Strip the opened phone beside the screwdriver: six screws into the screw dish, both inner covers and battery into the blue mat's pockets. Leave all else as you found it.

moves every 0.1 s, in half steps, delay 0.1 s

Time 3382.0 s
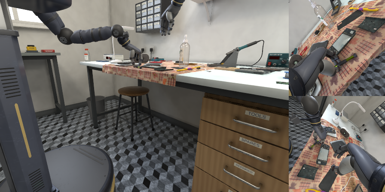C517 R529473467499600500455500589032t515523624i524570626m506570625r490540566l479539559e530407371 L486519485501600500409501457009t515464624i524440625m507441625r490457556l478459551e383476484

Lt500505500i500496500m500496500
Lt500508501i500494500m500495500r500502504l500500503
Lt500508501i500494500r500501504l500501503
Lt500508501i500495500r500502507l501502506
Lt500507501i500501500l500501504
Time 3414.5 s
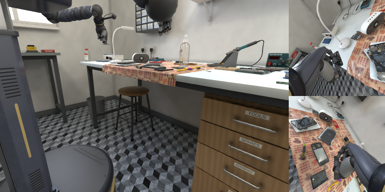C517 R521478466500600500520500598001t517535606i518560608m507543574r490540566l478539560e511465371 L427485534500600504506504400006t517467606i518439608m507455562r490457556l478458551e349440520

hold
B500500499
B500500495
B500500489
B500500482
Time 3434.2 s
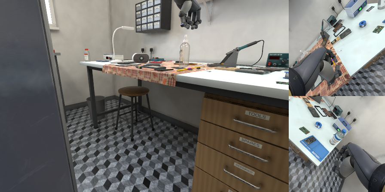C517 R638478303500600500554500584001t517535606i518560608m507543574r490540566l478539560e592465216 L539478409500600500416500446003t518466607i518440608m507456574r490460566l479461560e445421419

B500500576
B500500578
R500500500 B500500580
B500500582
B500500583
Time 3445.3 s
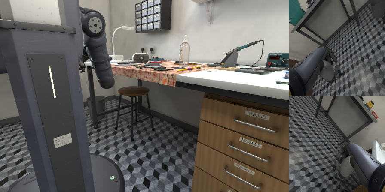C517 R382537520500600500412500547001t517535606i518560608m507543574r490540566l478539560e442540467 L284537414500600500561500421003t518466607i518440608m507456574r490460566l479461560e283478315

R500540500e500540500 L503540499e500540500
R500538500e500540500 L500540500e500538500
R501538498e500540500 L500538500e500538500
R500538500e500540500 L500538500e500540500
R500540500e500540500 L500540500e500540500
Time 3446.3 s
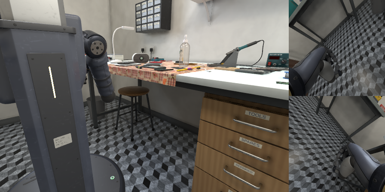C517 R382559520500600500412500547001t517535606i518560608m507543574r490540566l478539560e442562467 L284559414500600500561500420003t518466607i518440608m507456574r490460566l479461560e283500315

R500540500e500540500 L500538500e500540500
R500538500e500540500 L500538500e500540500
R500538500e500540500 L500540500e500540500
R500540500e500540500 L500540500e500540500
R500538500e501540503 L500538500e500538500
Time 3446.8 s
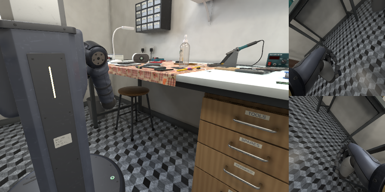C517 R382570520500600500412500547001t517535606i518560608m507543574r490540566l478539560e442574467 L284570414500600500561500421003t518466607i518440608m507456574r490460566l479461560e283511315

R502532501e498538506 L500532500e501538498
R502524501e496534507 L500524500e501534498
R500518500e498524503 L501518498e500524500
R500514500e500514500 L500512500e500512500
L500508500
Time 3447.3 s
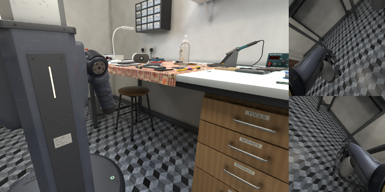C517 R382577520500600500412500547001t517535606i518560608m507543574r490540566l478539560e442583469 L284577414500600500561500420003t518466607i518440608m507456574r490460566l479461560e283521315

hold
hold
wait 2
R501506498 L500506500
R501516498e501516498 L500514500e500516500
R500524500e499526502 L500524500e501528498
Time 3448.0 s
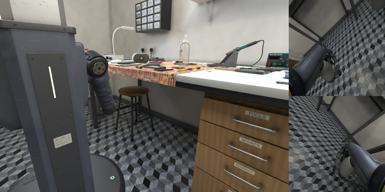C517 R382578520500600500412500547001t517535606i518560608m507543574r490540566l478539560e442584468 L284578414500600500561500420003t518466607i518440608m507456574r490460566l479461560e283521315

R499530502e498532503 L500532500e501534498
R500536500e500536500 L500538500e500536500
R500546500e502542497 L500544500e500540500
R500552500e504544493 L500550500e500544500
R500546500e502542497 L500546500e500542500
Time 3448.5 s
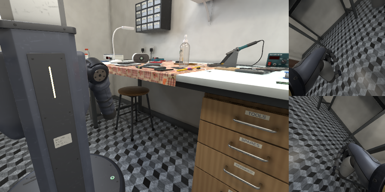C517 R382588520500600500412500547001t517535606i518560608m507543574r490540566l478539560e442593468 L284588414500600500561500420003t518466607i518440608m507456574r490460566l479461560e283531315

R500540500e500540500 L500540500e500540500
R500538500e499540502 L500538500e500540500
R500542500e501542498 L500542500e500542500
R500540500e500540500 L500540500e500540500
R500540500e500540500 L500540500e500540500
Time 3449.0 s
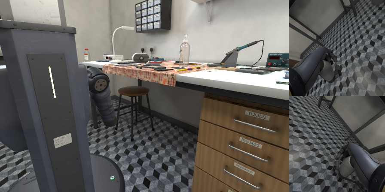C517 R382600520500600500412500547001t517535606i518560608m507543574r490540566l478539560e442605467 L284600414500600500561500421003t518466607i518440608m507456574r490460566l479461560e283542315

R500538500e500540500 L500540500e500540500
R500538500e499540502 L500538500e500540500
R500540500e500540500 L500540500e500540500
R500540500e500540500 L500540500e500540500
R500542500e501540498 L500540500e500540500
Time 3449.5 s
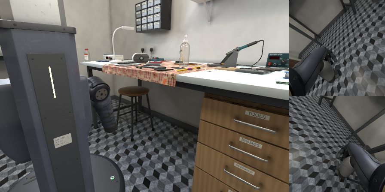C517 R382611520500600500412500547001t517535606i518560608m507543574r490540566l478539560e442616467 L284611414500600500561500420003t518466607i518440608m507456574r490460566l479461560e283554315

R500540500e500540500 L500538500e500540500
R500540500e500540500 L500540500e500540500
R500538500e500540500 L500540500e500540500
R500540500e500540500 L500540500e500540500
R500540500e500540500 L500540500e500540500
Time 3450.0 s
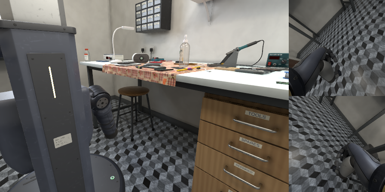C517 R382623520500600500412500547001t517535606i518560608m507543574r490540566l478539560e442627467 L284623414500600500561500421003t518466607i518440608m507456574r490460566l479461560e283565315

R500538500e499540502 L500538500e500540500
R500538500e500540500 L500540500e500540500
R500538500e500540500 L500538500e500538500
R500540500e500540500 L502538501e500540500
R500540500e500540500 L501540498e500540500
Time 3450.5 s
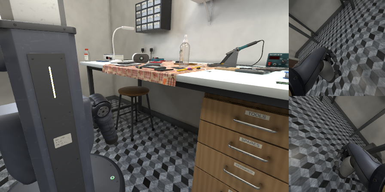C517 R382634520500600500412500547001t517535606i518560608m507543574r490540566l478539560e442638467 L284634414500600500561500420003t518466607i518440608m507456574r490460566l479461560e283576315

R500540500e500540500 L500540500e500540500
R500540500e500540500 L500540500e500540500
R500536500e499540502 L500536500e500540500
R500528500e496538507 L500530500e501538498
R500520500e496528507 L500520500e500528500
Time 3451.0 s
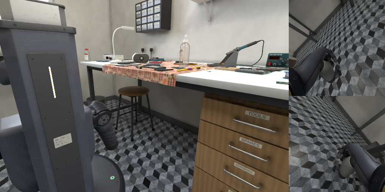C517 R382645520500600500412500547001t517535606i518560608m507543574r490540566l478539560e442649468 L284645414500600500561500421003t518466607i518440608m507456574r490460566l479461560e283587315

R501512498e499516502 L500512500e500514500
hold
R500502500
hold
hold
R500502500
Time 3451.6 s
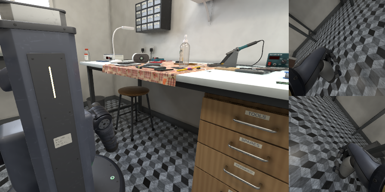C517 R382647520500600500412500547001t517535606i518560608m507543574r490540566l478539560e442653468 L284648414500600500561500421003t518466607i518440608m507456574r490460566l479461560e283591315

L500500488500498500500
L498502456500492500500
L495502426500488500500
L495502416500486500500
L495502416500484500500
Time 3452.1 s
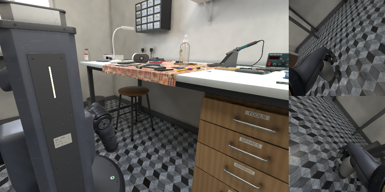C517 R382648520500600500412500547001t517535606i518560608m507543574r490540566l478539560e442653468 L283648402500600500566500425003t518466607i518440608m507456574r490460566l479461560e287587306

L498502415500484500500
L498500425500488500500
L498500458500494500500
hold
hold
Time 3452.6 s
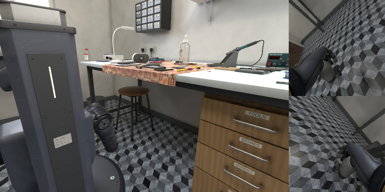C517 R382648520500600500412500547001t517535606i518560608m507543574r490540566l478539560e442653468 L283648385500600500573501432003t518466607i518440608m507456574r490460566l479461560e301576291

hold
R491526506500510500500
R484550511500518500500
R481560511500522500500
R482554512502520501500
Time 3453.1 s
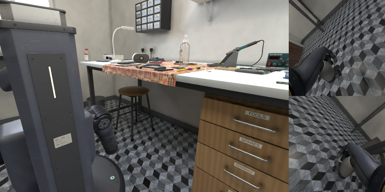C517 R379655521500600500416500555001t517535606i518560608m507543574r490540566l478539560e441655465 L283648385500600500573500432003t518466607i518440608m507456574r490460566l479461560e301576291

R490534508502512501500
hold
hold
R498500499500500500500
hold
hold
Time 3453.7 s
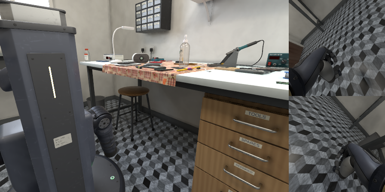C517 R377661523500600500421500561001t517535606i518560608m507543574r490540566l478539560e441657461 L283648385500600500573500432003t518466607i518440608m507456574r490460566l479461560e301576291

hold
B500500498
B500500493
B500500484
B500500475
R503500499 B500500467
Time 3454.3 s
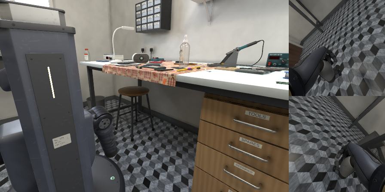C517 R381661523500600500422500563001t517535606i518560608m507543574r490540566l478539560e443657460 L283648388500600500572500430003t518466607i518440608m507456574r490460566l479461560e299576293

L499500502 B500500461
R502500501 B500500454
R502500501 B500500447
L502500501 B500500441
B500500436
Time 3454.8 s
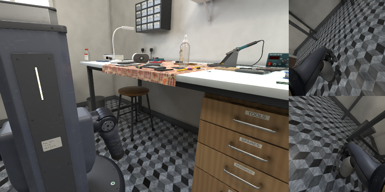C517 R405661526500600500433500574001t517535606i518560608m507543574r490540566l478539560e456657454 L286648409500600500560500420003t518466607i518440608m507456574r490460566l479461560e287576312

B500500431
B500500427
B500500424
B500500422
R503500499 B500500420
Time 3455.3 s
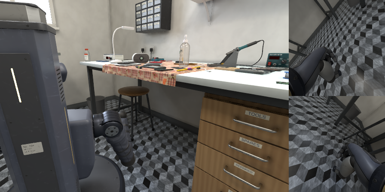C517 R445661522500600500456500590001t517535606i518560608m507543574r490540566l478539560e475657438 L300648441500600500536500407003t518466607i518440608m507456574r490460566l479461560e274576348

R503500499500502500500 B500500419
R500500500 B500500419
B500500420
B500500421
B500500423
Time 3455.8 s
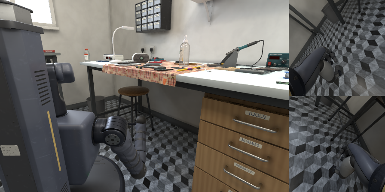C517 R488661504500600500486500599001t517535606i518560608m507543574r490540566l478539560e491657415 L325648471500600500505500400003t518466607i518440608m507456574r490460566l479461560e272576391

B500500427
B500500432
B500500437
B500500442
B500500447
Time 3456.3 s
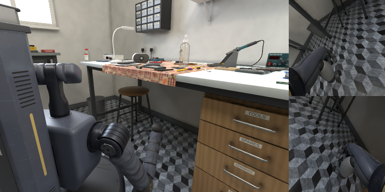C517 R520661477500600500514500599001t517535606i518560608m507543574r490540566l478539560e498657392 L354648491500600500478500402003t518466607i518440608m507456574r490460566l479461560e281576428

R499500502 B500500454
B500500462
B500500469
B500500477
R499498502500498500500 L498500499 B500500485
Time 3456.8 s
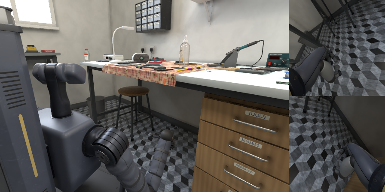C517 R535661458500600500530500595001t517535606i518560608m507543574r490540566l478539560e499657377 L374648499500600500462500408003t518466607i518440608m507456574r490460566l479461560e291576449

B500500493
R499500502 B505500498
B515500500
R500502500 L499500502 B528500501
B540500501
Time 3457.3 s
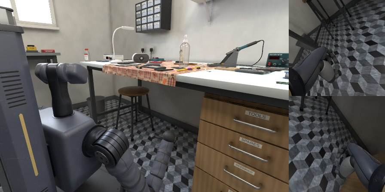C517 R539661457500600500532500595001t517535606i518560608m507543574r490540566l478539560e501657377 L379648502500600501459501409003t518466607i518440608m507456574r490460566l479461560e295576455

B550500500
B557500500
B560500500
B560500500
B557500500
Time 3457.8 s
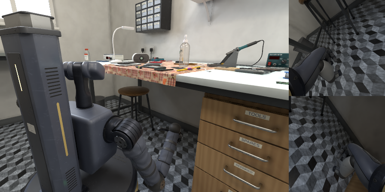C517 R552661481500600500532500595001t517535606i518560608m507543574r490540566l478539560e514657401 L392648527500600500459500409003t518466607i518440608m507456574r490460566l479461560e308576479

B552500500
B543500500
B532500500
B519500500
hold
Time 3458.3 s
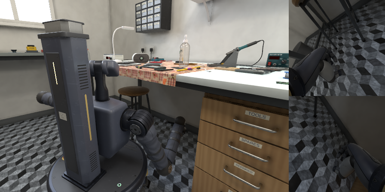C517 R565661504500600500532500595001t517535606i518560608m507543574r490540566l478539560e527657424 L404648550500600500459500409003t518466607i518440608m507456574r490460566l479461560e321576502

hold
R499508538500502500500 B500500500
R499520575
R500522588500504500500
R500520588e509482553
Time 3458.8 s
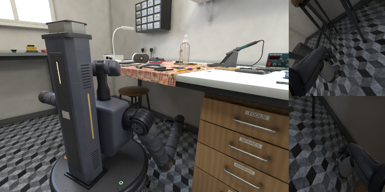C517 R566663514500600500533500595001t517535606i518560608m507543574r490540566l478539560e528656432 L405648551500600500459500409003t518466607i518440608m507456574r490460566l479461560e321576504

R499520590501504498500e517478547
R500522588e515476550
R499522587502504501500e518470550
R499522587502504501500e517466551
R500520588501504498500e519462555
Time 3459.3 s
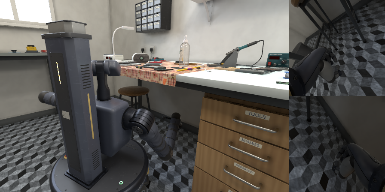C517 R565669538499600499536501593001t517535606i518560608m507543574r490540566l478539560e532649447 L405648551500600500459500409003t518466607i518440608m507456574r490460566l479461560e321576504

R499522590501504498500e521456556
R500522588503504499500e524446558
R500520581503504499500e515444557
R502510549
hold
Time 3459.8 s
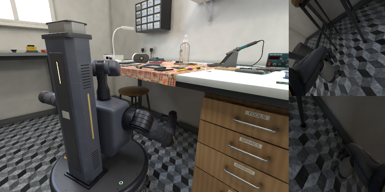C517 R565675562500600499539500592001t517535606i518560608m507543574r490540566l478539560e537636463 L405648551500600500459500409003t518466607i518440608m507456574r490460566l479461560e321576504

hold
R500500500
hold
R498502496 B502500500
R495500490 B506500500
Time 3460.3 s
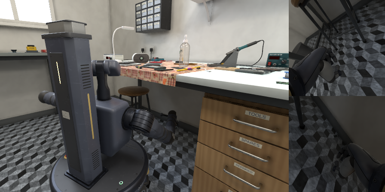C517 R565675564500600500539500592001t517535606i518560608m507543574r490540566l478539560e537635464 L405648551500600500459500409003t518466607i518440608m507456574r490460566l479461560e321576504

R492500483 B509500500
R489500481 B511500500
R490500479 B512500500
R491502480 B511500500
R493500486 B508500500
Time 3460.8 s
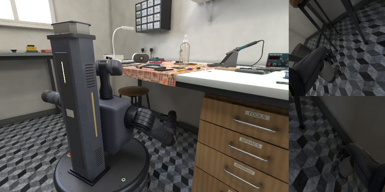C517 R566675564500600500539499592001t517535606i518560608m507543574r490540566l478539560e539638464 L408648556500600500459500409003t518466607i518440608m507456574r490460566l479461560e324576508

R494500491 B505500500
R499500497
R504498498 B500500501
R504498498 L498500499 B500500503
R504500498500502500500 L494500498500498500500 B500500506
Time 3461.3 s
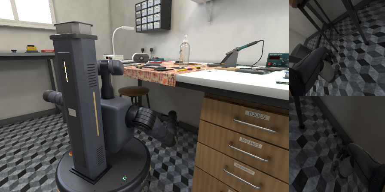C517 R566675564500600500539500592001t517535606i518560608m507543574r490540566l478539560e541640464 L409648558500600500459500409003t518466607i518440608m507456574r490460566l479461560e325576510

R506500494 L491500496 B500500509
R508498491500502500500 L491500496500498500500 B500500511
R513500487500504500500 L492500497 B500500512
R518502483 L494500498500498500500 B500500514
R522500481500504500500 L494500498 B500500515
